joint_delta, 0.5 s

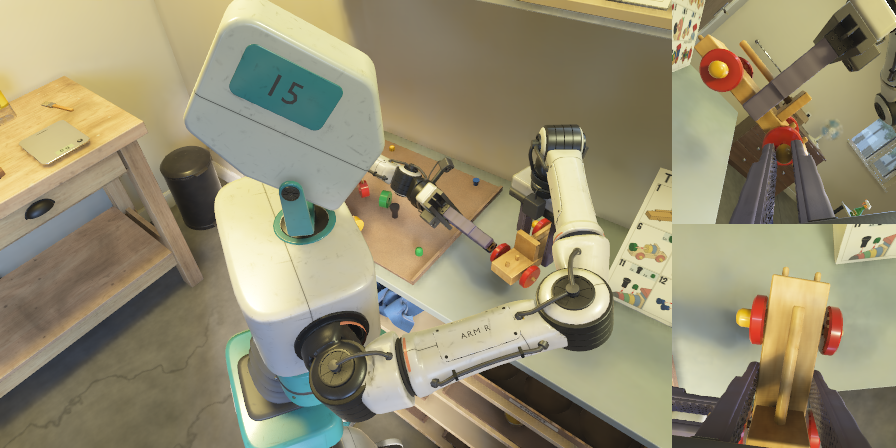R joints 106 15 -92 77 -75 96 48, 498 -50 202, 0 0 -100, 26 -97 0, 52. L joints 58 61 -81 120 5 18 -59, 426 7 200, 25 -97 0, -49 -13 86, 17. Torso joints 315. Base. Camera -5 -581 987, 15 69 -70, 94 -32 -12

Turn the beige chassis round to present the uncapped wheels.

R501500501500500501500490 L504490498497497493504483 B500500500
